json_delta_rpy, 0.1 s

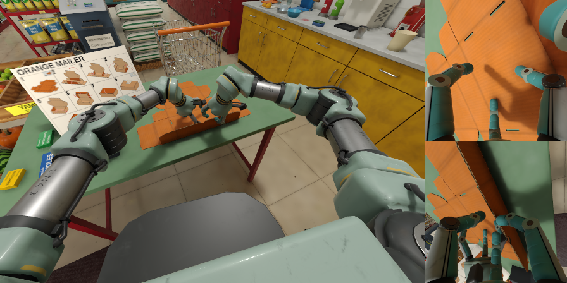R 609 -159 81, 42 11 -90, -67 71 -22, 32, tips 0 -30 146, 12 2 141, -26 15 147. L 698 -83 29, 31 -39 -87, -95 -21 -25, 87, tips 0 46 146, 46 -27 147, -45 -32 146. Base. Camera 98 -20 547, 62 -16 -77, -25 -97 0

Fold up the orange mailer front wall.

{"right": {"position": {"x": -5.4, "y": -0.5, "z": -8.5}, "rotation": {"roll": -1.0, "pitch": -0.4, "yaw": 1.0}, "grip": 0.21, "index": {"index_x": 3.7, "index_y": 0.6, "index_z": 0.8}}, "left": {"grip": 0.69, "thumb": {"thumb_x": 0.0, "thumb_y": 1.0, "thumb_z": -0.1}, "index": {"index_x": 0.6, "index_y": -0.9, "index_z": 0.0}, "middle": {"middle_x": -1.2, "middle_y": -1.0, "middle_z": -0.3}}}
